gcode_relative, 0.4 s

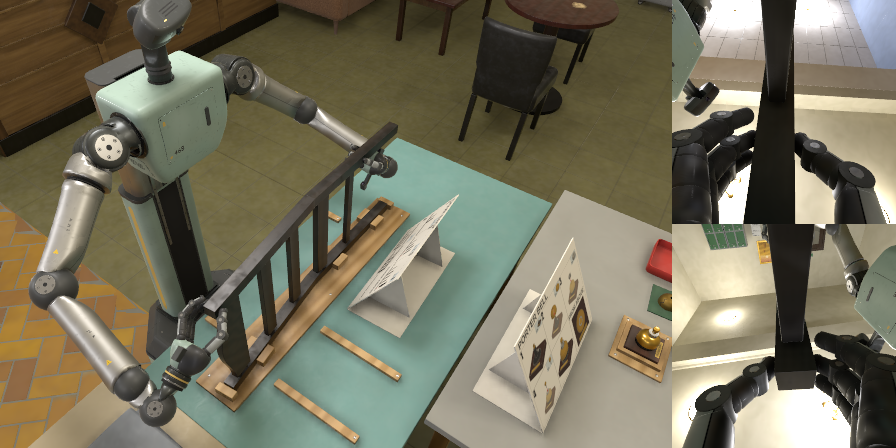R 524 -338 384, -8 93 37, -100 -9 -1, 28, tips 0 -14 145, 23 37 146, 0 32 146, -23 37 147. L 489 339 380, 0 -77 64, 100 0 0, 28, tips 0 15 145, 23 -37 147, 0 -31 147, -23 -37 147. Base. Camera 1113 -755 1375, -38 59 -71, 82 57 3

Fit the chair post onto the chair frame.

T1 G91 G1 X-0.2 Y-0.2 Z-8.2 A0.0 B0.0 C0.0 S13.1
T2 G91 G1 X-0.6 Y-0.2 Z-7.9 A0.0 B0.0 C0.0 S13.5
